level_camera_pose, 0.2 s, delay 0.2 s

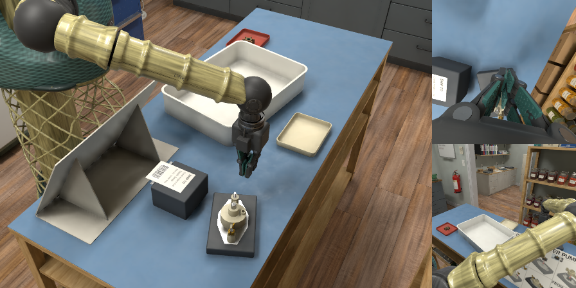R 88 862 878, 0 100 0, 87 0 -49, 3. Base. Camera 989, 0 67 75, 100 0 0
R522715470500600500587500451003 B500500500

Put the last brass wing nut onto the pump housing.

R514719460500600500599500510000
